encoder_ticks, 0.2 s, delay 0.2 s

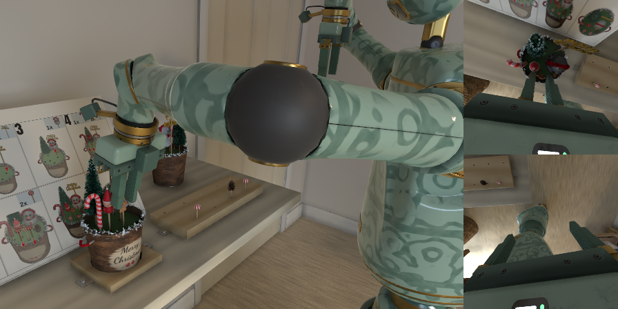R joints 131 56 -70 132 -98 140 -137, 278 -222 1172, 0 0 -100, -17 -99 0, 110. L joints 116 51 -107 95 118 -88 54, 572 287 989, 23 -4 -97, -27 -96 -2, 21. Torso joints 279. Camera 240 799 1289, 25 -91 -34, -96 -29 5
3534,2689,1255,3553,929,3642,490,110,3368,2631,836,3131,3394,1046,2658,21,279

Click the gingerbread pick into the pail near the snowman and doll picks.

3533,2690,1255,3554,930,3641,490,110,3385,2634,836,3144,3409,1029,2674,26,279
